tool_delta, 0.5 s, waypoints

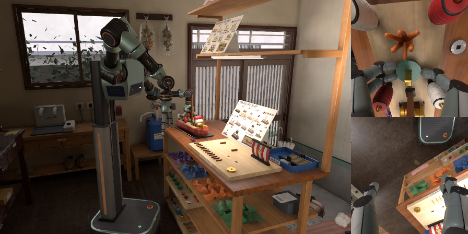R -48 350 1187, 0 100 0, 19 0 98, 126, tips 0 -75 146, 12 74 147, -12 74 147. L 105 521 1982, 0 100 -1, 95 0 32, 42, tips 0 29 129, 12 -29 130, -12 -30 130. Base. Camera 593, 0 24 97, 100 1 0

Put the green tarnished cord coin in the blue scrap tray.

R500500500 L504506436500499485485t500497499i500502500m500502499 B500500500
